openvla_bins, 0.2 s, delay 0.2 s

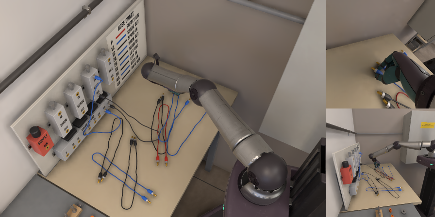R 55 -93 1641, 0 41 91, 100 0 0, 4, tips 15 33 125, 16 60 126, 6 43 74, -10 40 66, -22 39 59. Base. Camera 1280, 0 -59 -80

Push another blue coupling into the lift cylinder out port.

129 128 127 152 133 133 0 129 135 125 130 121 125 128 128 126 128 128 126 129 128 126 128 128 128
